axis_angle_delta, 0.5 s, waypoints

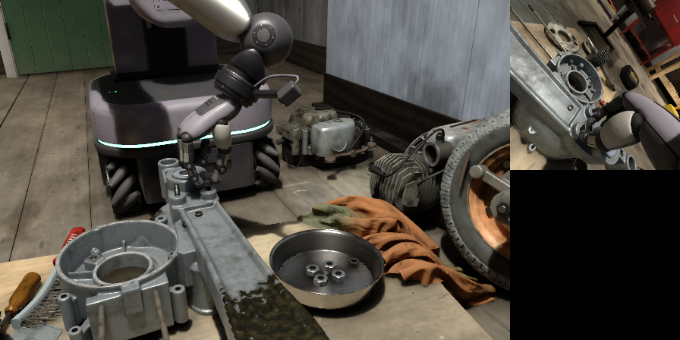R 537 -55 214, 0 0 -100, -1 -100 0, 4, tips 13 28 105, 13 51 106, 5 37 62, -8 34 55. Camera 1096 -178 465, -87 30 -39, 34 94 -4

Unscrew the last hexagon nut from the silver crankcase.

position: -0.1 -0.1 0.1; rotation: 0.00 -0.01 1.00 52.7; gripper: 0.0; thumb: 0.0 0.8 -0.3; index: 0.1 -0.8 -0.3; middle: 0.0 0.0 -0.5; ring: 0.0 0.0 -0.4
